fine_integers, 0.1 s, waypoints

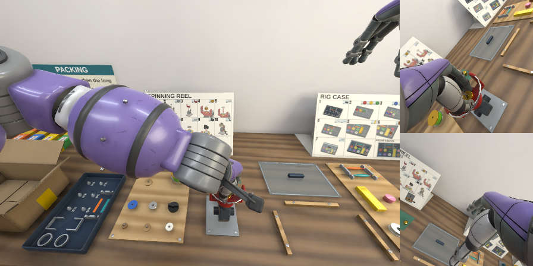R 530 -325 458, 0 0 -100, 100 0 0, 96, tips 15 -12 123, 21 106 124, 4 106 125, -13 107 122. L 422 -53 163, 0 1 -100, -88 47 0, 18, tips 16 -30 124, 24 -62 125, 6 -63 124, -10 -43 56. Base. Head 3 34. Camera 179 4 517, 82 4 -56, 5 -100 0
53001,-32518,45838,22205,22200,44,9600,1496,-1204,12306,2111,10564,12424,395,10633,12532,-1254,10668,12163,42220,-5278,16324,-16154,26895,113,1768,1621,-3029,12370,2352,-6250,12548,624,-6344,12425,-1000,-4265,5594,0,0,0,503,6000

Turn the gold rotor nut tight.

52999,-32402,45817,22207,22212,8,9600,1492,-1200,12307,2112,10562,12425,393,10631,12533,-1256,10666,12164,42286,-5057,16124,-8209,30326,138,249,1586,-4117,12066,2274,-5800,12358,625,-6012,12305,-995,-4172,5634,54,-77,9,546,6163
